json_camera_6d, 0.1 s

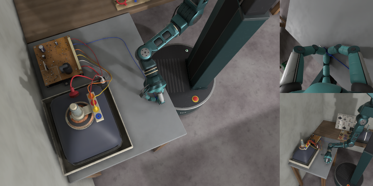R 83 35 1118, 17 69 70, -42 -59 69, 9, tips 0 -11 136, 12 7 138, -11 7 138. Base. Camera 1066, 5 -33 -94
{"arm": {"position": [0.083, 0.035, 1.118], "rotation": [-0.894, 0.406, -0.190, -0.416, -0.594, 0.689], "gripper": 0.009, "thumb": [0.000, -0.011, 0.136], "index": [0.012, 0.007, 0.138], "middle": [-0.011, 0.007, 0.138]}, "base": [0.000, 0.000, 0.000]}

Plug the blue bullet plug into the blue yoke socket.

{"arm": {"position": [0.083, 0.036, 1.119], "rotation": [-0.894, 0.406, -0.189, -0.416, -0.595, 0.688], "gripper": 0.006, "thumb": [0.000, -0.006, 0.137], "index": [0.012, 0.007, 0.136], "middle": [-0.012, 0.007, 0.136]}, "base": [0.000, 0.000, 0.000]}
